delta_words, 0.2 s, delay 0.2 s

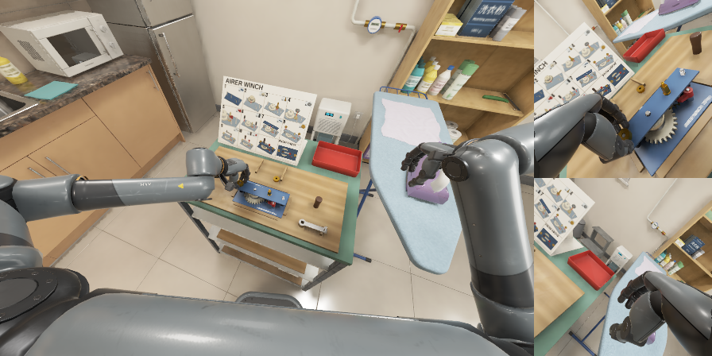R 397 381 307, -1 100 1, 25 0 97, 38, tips 17 19 124, 26 74 125, 6 74 125, -13 40 67. L -100 539 394, -1 100 1, -57 0 -82, 20, tips 17 -29 124, 25 -65 125, 6 -66 124, -13 -40 65. Camera 614, 0 79 61, 100 0 0

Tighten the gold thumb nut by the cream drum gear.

R right 0 open 1t500500500i500500500r500500500 L left 1 down 1 cw 25 tipleft 1 close 16t501487496i499506498m500508498r500500496
